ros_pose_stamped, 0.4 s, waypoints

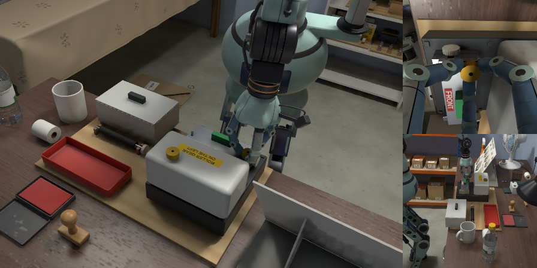R 424 25 120, 9 -2 -100, 76 -65 8, 21, tips 0 -17 146, 15 11 146, -17 9 147. Base. Camera 998 74 648, -73 -20 -65, -30 95 5
pose: {position: {x: 0.4239, y: 0.0251, z: 0.1196}, orientation: {x: 0.907, y: 0.418, z: 0.037, w: 0.027}}
gripper: {position: 0.0209}
thumb: {thumb_x: 0.0000, thumb_y: -0.0171, thumb_z: 0.1461}
index: {index_x: 0.0154, index_y: 0.0106, index_z: 0.1465}
middle: {middle_x: -0.0174, middle_y: 0.0088, middle_z: 0.1465}
base: {forward: 0.0000, left: 0.0000, turn_left: 0.000}

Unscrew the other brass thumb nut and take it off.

pose: {position: {x: 0.4245, y: 0.0253, z: 0.1206}, orientation: {x: 0.613, y: 0.789, z: 0.020, w: 0.040}}
gripper: {position: 0.0063}
thumb: {thumb_x: 0.0000, thumb_y: -0.0047, thumb_z: 0.1402}
index: {index_x: 0.0002, index_y: -0.0013, index_z: 0.1374}
middle: {middle_x: 0.0014, middle_y: 0.0018, middle_z: 0.1366}
base: {forward: 0.0000, left: 0.0002, turn_left: 0.000}
